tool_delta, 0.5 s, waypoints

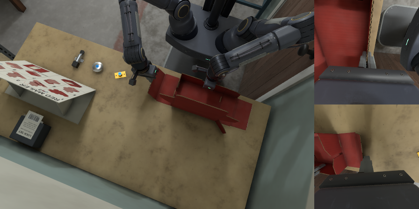R -21 993 388, 29 95 -10, -90 31 32, 0. L 256 1014 370, 0 100 -1, 34 0 94, 3. Base. Camera 1049, 1 97 26, 100 -1 0

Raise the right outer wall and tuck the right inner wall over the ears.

R500474498534501500522 L501500504499500501497
